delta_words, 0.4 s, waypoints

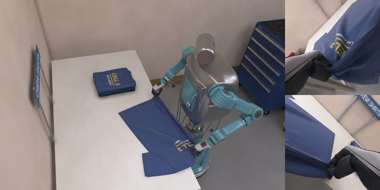R 174 1405 1443, 0 100 0, -96 0 -28, 0, tips 15 38 124, 21 53 126, 3 52 124. L 450 1464 923, -1 100 0, 96 1 27, 0, tips 1 -55 116, 20 -44 123, 5 -66 130. Base. Camera 2258, 3 70 72, 100 -4 0

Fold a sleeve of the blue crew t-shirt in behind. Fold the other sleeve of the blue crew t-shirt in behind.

R right 1 up 1 tipaway 0t504530486i498479490m501493496 L right 1 down 24 near 1 ccw 1 tipright 1t516492497i499514493m500524489 B500500500
